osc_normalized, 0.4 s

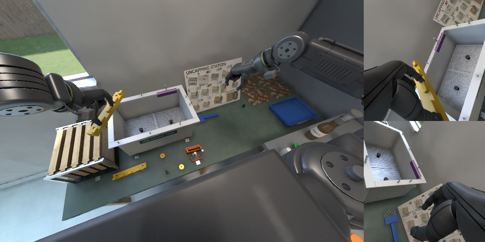R 424 -358 367, 0 0 -100, 82 58 0, 21, tips 13 16 105, 13 63 105, 5 36 62, -8 34 55, -18 33 50. L 404 124 415, 2 14 -99, -88 47 5, 40, tips 13 -4 104, 13 -76 105, 5 -38 53, -9 -35 47, -18 -35 42. Base. Head -19 57. Camera 118 -24 714, 51 -18 -84, -33 -94 0

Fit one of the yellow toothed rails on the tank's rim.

[0.000, 0.000, 0.000, 0.000, 0.000, 0.000, 0.48, 0.000, 0.000, 0.000, 0.000, 0.000, 0.000, 0.000, 0.000, 0.000, 0.000, 0.000, 0.000, 0.000, 0.000, 0.000, 0.035, -0.092, -0.044, 0.033, -0.002, 0.446, 0.38, 0.000, 0.000, 0.000, 0.000, 0.000, 0.000, 0.000, 0.000, 0.000, 0.000, 0.000, 0.000, 0.000, 0.000, 0.000, 0.000, 0.000, 0.000, 0.000, 0.000]
